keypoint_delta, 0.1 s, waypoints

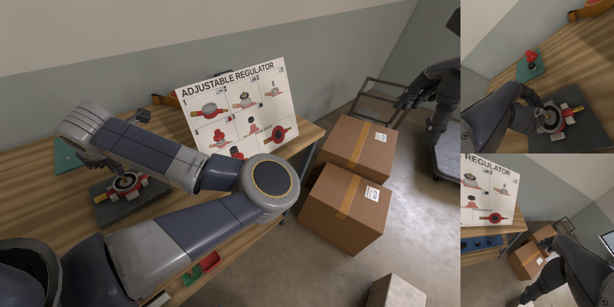R 344 204 302, 0 100 0, 21 0 98, 96, tips 15 -12 123, 21 106 124, 4 106 125, -13 107 122, -28 104 102. L -305 394 344, 0 100 1, 73 0 -68, 11, tips 16 -33 124, 24 -59 125, 7 -59 125, -10 -41 58, -22 -41 53. Base. Head 12 44. Camera 496, 0 70 72, 100 0 0

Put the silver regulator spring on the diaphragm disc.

R499500501500500499500499499 L502506499490500505507501490t500495499i500501499m500503498r501501500l501501501 B500500500 E498498
